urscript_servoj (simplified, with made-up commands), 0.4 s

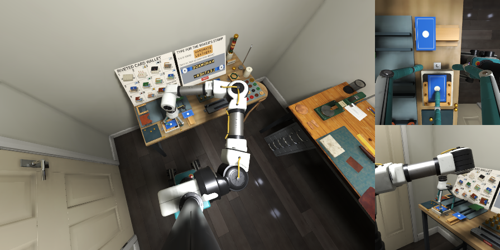R joints 107 30 -109 99 -83 79 92, 499 -54 43, 0 -6 -100, -91 41 -2, 90, tips 0 -51 200, 44 26 199, -45 26 200. Torso joints 289. Camera 106 -23 968, 34 -11 -93, -30 -95 0
servoj([1.8657, 0.5157, -1.9007, 1.7292, -1.4500, 1.3755, 1.5986])
rq_move(124)
set_thumb([0.000, -0.051, 0.200])
set_index([0.044, 0.026, 0.199])
set_middle([-0.045, 0.026, 0.200])
set_torso([0.289])

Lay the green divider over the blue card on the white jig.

servoj([1.8722, 0.5143, -1.8969, 1.7286, -1.4448, 1.3834, 1.5986])
set_index([0.045, 0.026, 0.199])
